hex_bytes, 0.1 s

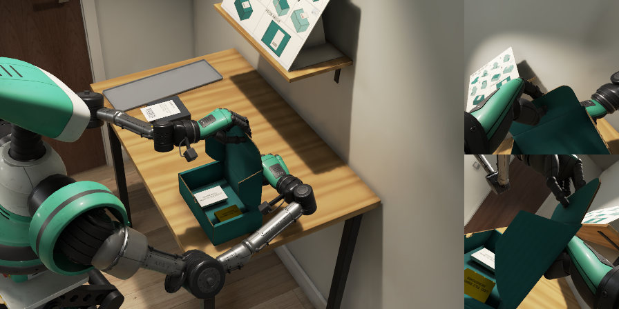R 80 1127 1192, -36 74 57, -39 -68 63, 5, tips 15 37 125, 23 56 125, 6 57 125, -10 40 66, -21 39 60. L 50 985 1180, 69 69 22, -59 71 -38, 0, tips 16 -43 121, 23 -56 124, 8 -55 124, -10 -42 57, -22 -41 52. Base. Camera 1255, 1 66 75, 100 -2 0

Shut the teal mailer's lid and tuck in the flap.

800800800800800800F218008008008037F48008008008008008008008008008008068287F08EB7F083FFFF800800800800800800800800800800800800800800800800800800
